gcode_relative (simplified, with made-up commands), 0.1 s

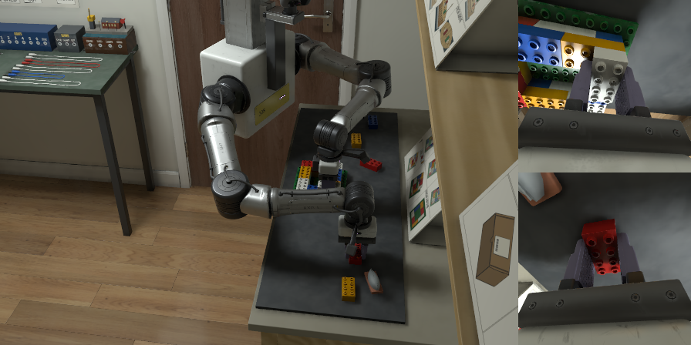R 598 -374 29, 0 0 -100, -88 -48 0, 30. L 422 -206 72, 0 0 -100, 41 -91 0, 30. Base. Camera 1079 -1455 1119, -48 66 -58, 82 57 -3

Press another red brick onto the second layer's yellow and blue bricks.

T1 G91 G1 X0.0 Y0.0 Z0.0 A0.0 B0.0 C0.0 S21.4
T2 G91 G1 X0.0 Y0.0 Z0.0 A0.0 B0.0 C0.0 S45.4
